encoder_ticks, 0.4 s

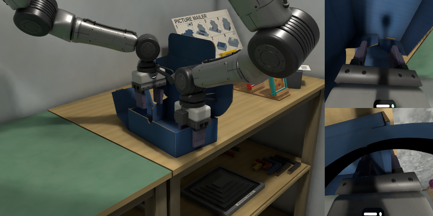R joints 6 41 -55 98 29 -69 85, 293 -250 28, 0 -1 -100, -59 -80 1, 45. L joints 42 -1 -86 64 43 -74 -56, 412 -88 81, 0 0 -100, -81 59 0, 55. Torso joints 635. Base. Camera -616 -434 488, 89 26 -37, 28 -96 -2
2114,2511,1424,3159,2381,1266,3019,45,2521,2033,1065,2777,2543,1207,1413,55,635,0,0,2048

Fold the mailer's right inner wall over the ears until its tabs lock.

2108,2523,1422,3166,2383,1280,3021,35,2516,2031,1064,2766,2542,1217,1409,55,635,0,0,2048
